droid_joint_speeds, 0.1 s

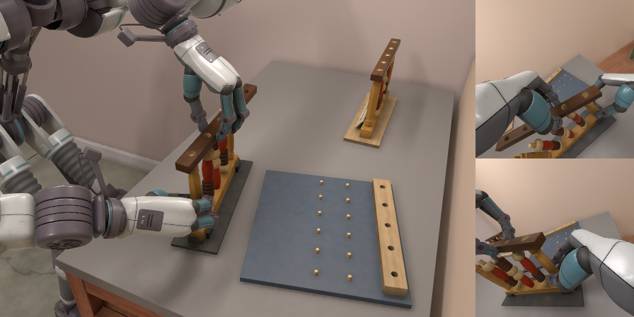R joints 82 74 -66 118 -74 21 -143, 655 -174 101, -10 86 -50, 99 10 -3, 16, tips 22 38 153, 30 75 155, 5 75 154. L joints 134 24 -92 118 65 -92 94, 649 -81 221, -1 2 -100, -100 -2 1, 23, tips 22 -34 153, 34 -78 155, 9 -78 154. Torso joints 376. Base. Camera 1012 -674 627, -38 73 -57, 89 46 0

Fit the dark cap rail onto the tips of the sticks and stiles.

[0.00, 0.00, 0.00, 0.00, -0.01, 0.00, 0.01, 0.99, 0.000, 0.000, 0.000, 0.000, 0.000, 0.000, 0.000, 0.000, 0.000, 0.05, -0.09, -0.02, -0.06, 0.08, -0.15, -0.02, 0.93, 0.000, 0.000, 0.000, 0.000, 0.000, 0.000, 0.000, 0.000, 0.000, 0.000, 0.000, 0.000, 0.00]
